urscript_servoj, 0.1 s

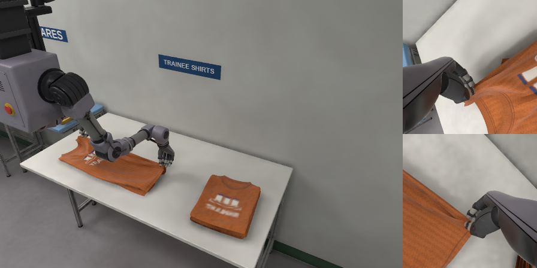R joints 15 1 70 2 -73 -1, 467 -281 874, -44 -1 -90, 90 1 -44, 0, tips 16 44 122, 21 59 125, 5 58 125, -11 52 122, -29 53 109. L joints 15 7 69 7 -74 -2, 469 326 879, -44 0 -90, -90 0 44, 0, tips 15 -43 122, 21 -58 125, 5 -57 125, -11 -52 122, -29 -53 109. Torso joints 660. Base. Camera -583 -1060 1900, 76 38 -53, 46 -89 2
servoj([0.2542, 0.0224, 1.2160, 0.0272, -1.2805, -0.0237]) # right
rq_move(255) # right
set_thumb([0.016, 0.044, 0.122]) # right
set_index([0.021, 0.059, 0.125]) # right
set_middle([0.005, 0.058, 0.125]) # right
set_ring([-0.011, 0.052, 0.122]) # right
set_little([-0.029, 0.053, 0.109]) # right
servoj([0.2701, 0.1140, 1.2011, 0.1155, -1.2873, -0.0381]) # left
rq_move(255) # left
set_thumb([0.015, -0.043, 0.122]) # left
set_index([0.021, -0.058, 0.125]) # left
set_middle([0.005, -0.057, 0.125]) # left
set_ring([-0.011, -0.052, 0.122]) # left
set_little([-0.029, -0.053, 0.109]) # left
set_torso([0.660])
set_base([0.000, 0.000, 0.0000])

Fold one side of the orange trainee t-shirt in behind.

servoj([0.2991, 0.0219, 1.1190, 0.0255, -1.2262, -0.0212]) # right
set_thumb([0.018, 0.064, 0.111]) # right
set_index([0.021, 0.041, 0.118]) # right
set_middle([0.005, 0.050, 0.121]) # right
set_little([-0.030, 0.053, 0.109]) # right
servoj([0.3202, 0.1067, 1.0935, 0.1073, -1.2256, -0.0461]) # left
set_thumb([0.019, -0.067, 0.110]) # left
set_index([0.020, -0.041, 0.118]) # left
set_middle([0.005, -0.048, 0.121]) # left
set_little([-0.030, -0.053, 0.109]) # left
